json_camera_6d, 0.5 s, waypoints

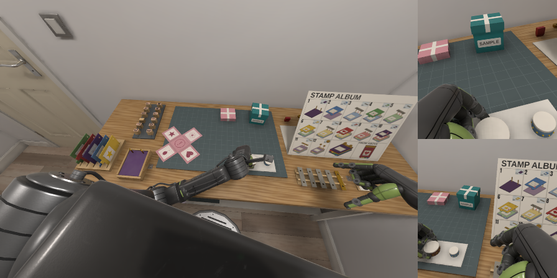R 384 127 397, -55 36 75, 25 -79 56, 72, tips 15 -12 123, 16 105 124, 6 44 75, -10 40 66, -21 39 59. L 195 99 646, 48 50 72, 1 82 -57, 26, tips 15 -18 124, 16 -75 125, 6 -44 69, -10 -40 61, -20 -39 55. Base. Head 19 55. Camera 614, 0 -57 -82
{"right": {"position": [0.384, 0.127, 0.397], "rotation": [-0.796, -0.495, -0.348, 0.248, -0.792, 0.558], "gripper": 0.072, "thumb": [0.015, -0.012, 0.123], "index": [0.016, 0.105, 0.124], "middle": [0.006, 0.044, 0.075], "ring": [-0.010, 0.040, 0.066], "little": [-0.021, 0.039, 0.059]}, "left": {"position": [0.195, 0.099, 0.646], "rotation": [0.875, -0.284, -0.392, 0.010, 0.820, -0.572], "gripper": 0.026, "thumb": [0.015, -0.018, 0.124], "index": [0.016, -0.075, 0.125], "middle": [0.006, -0.044, 0.069], "ring": [-0.010, -0.040, 0.061], "little": [-0.020, -0.039, 0.055]}, "base": [0.000, 0.000, 0.000], "head": [0.333, 0.960]}

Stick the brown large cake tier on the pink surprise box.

{"right": {"position": [0.384, 0.126, 0.398], "rotation": [-0.798, -0.493, -0.348, 0.250, -0.795, 0.553], "gripper": 0.071, "thumb": [0.015, -0.012, 0.123], "index": [0.016, 0.106, 0.124], "middle": [0.006, 0.044, 0.075], "ring": [-0.010, 0.040, 0.066], "little": [-0.021, 0.039, 0.059]}, "left": {"position": [0.194, 0.087, 0.635], "rotation": [0.876, -0.334, -0.348, 0.011, 0.735, -0.678], "gripper": 0.012, "thumb": [0.016, -0.033, 0.121], "index": [0.017, -0.060, 0.122], "middle": [0.006, -0.044, 0.064], "ring": [-0.010, -0.040, 0.058], "little": [-0.021, -0.040, 0.052]}, "base": [0.000, 0.000, -0.001], "head": [0.332, 0.960]}
